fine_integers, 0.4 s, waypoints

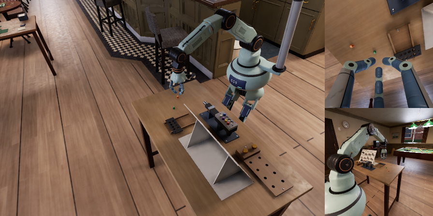R 596 -88 170, 0 0 -100, 94 34 0, 19, tips 0 -18 147, 15 9 147, -15 9 146. Base. Camera 1325 687 1003, -45 -59 -67, -75 66 -8
59614,-8818,17025,18050,25656,-38,1924,0,-1758,14651,1515,944,14681,-1508,875,14647,0,0,0

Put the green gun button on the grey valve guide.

59579,-8908,17032,18049,25652,-40,1953,0,-1801,14648,1471,966,14684,-1520,875,14643,3124,2952,-1391
